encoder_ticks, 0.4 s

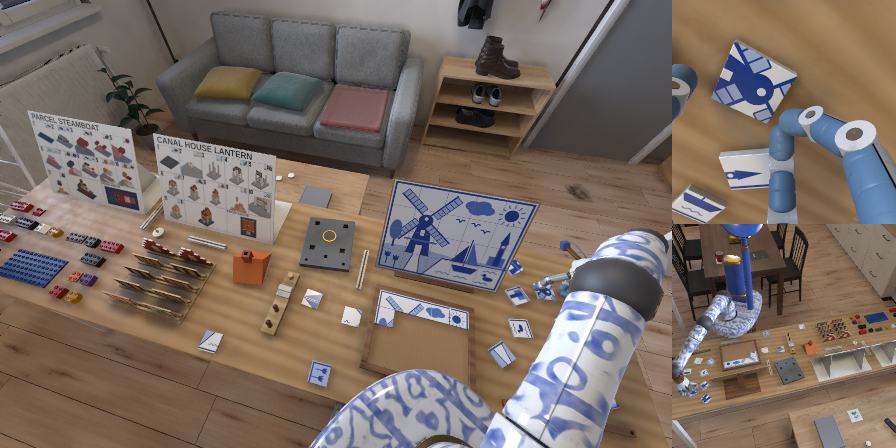R joints -8 71 -29 52 31 62 36, 681 -44 38, 0 0 -100, 59 -81 0, 40, tips 0 -71 147, 6 2 145, -7 2 146. Torso joints 534. Base. Head 45 54. Camera -8 203 790, 42 42 -81, 71 -71 0
1958,2860,1722,2644,2400,2758,2462,40,0,-71,147,6,2,145,-7,2,146,534,0,0,2048,2560,2658

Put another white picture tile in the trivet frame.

1962,2870,1724,2634,2401,2756,2463,25,0,-72,147,2,1,143,-2,1,144,534,0,0,2048,2560,2658
